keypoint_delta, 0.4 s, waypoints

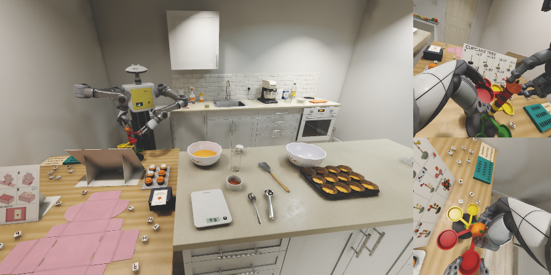R -638 492 1286, 43 90 -12, -86 44 24, 34, tips 14 25 134, 26 75 135, 7 76 135, -11 43 68. L -545 527 1293, -81 57 -9, -11 0 99, 49, tips 13 -17 134, 26 -80 135, 7 -83 135, -11 -47 60. Base. Camera 779, 0 41 91, 100 1 0

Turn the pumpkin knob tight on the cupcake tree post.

R503501508480507483509494486t501513498i499493498m500493498r500501495 L500500500502500485498501515t499488499i499503500m500508498r500501500 B500500500
